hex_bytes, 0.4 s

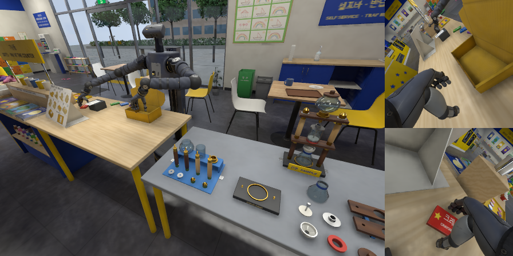R -1125 595 1529, 0 100 0, -100 0 -4, 81, tips 15 -1 125, 21 95 126, 4 95 125, -12 96 122, -27 96 106. L -390 460 1071, 0 100 0, 89 0 -46, 60, tips 15 -9 124, 21 -84 126, 4 -85 125, -13 -85 121, -28 -87 109. Base. Camera 1394, -2 51 86, 100 4 0

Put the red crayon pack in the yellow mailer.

8008038168008008002C17FB8168048017F38098007E58008007EC8007FF7EC8068008008008008008005FD800800800800800800800800800800800800800800800800800800
